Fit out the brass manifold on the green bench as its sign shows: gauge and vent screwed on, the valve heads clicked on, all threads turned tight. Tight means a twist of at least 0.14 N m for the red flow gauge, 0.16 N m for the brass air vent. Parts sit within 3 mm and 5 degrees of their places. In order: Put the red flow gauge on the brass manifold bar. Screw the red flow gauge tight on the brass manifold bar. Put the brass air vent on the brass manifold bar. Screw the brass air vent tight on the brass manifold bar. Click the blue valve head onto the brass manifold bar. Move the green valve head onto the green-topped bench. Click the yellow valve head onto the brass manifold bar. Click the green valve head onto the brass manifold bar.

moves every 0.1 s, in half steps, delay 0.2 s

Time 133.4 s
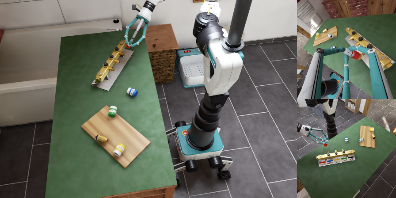C554 R475716503450555433488572568015t500489698i513507699m486508699e596681576

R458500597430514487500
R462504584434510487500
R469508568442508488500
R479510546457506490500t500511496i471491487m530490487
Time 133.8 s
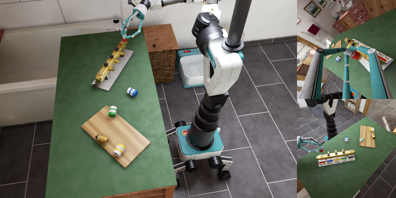C554 R467714519446530421499593536015t500490698i513508699m486509699e597690575

R487510525471504493500t500505499i477494491m524493491
R495506513t500504499i478495492m522494492
Ri476494491m523493491
Rt500504499m525492490
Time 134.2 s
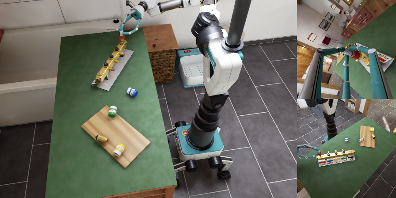C554 R463715527445513417505599512016t500489698i513508699m486509699e593695576

hold
R502496498500500500500i475494490m526492490
hold
R502498496t500504499
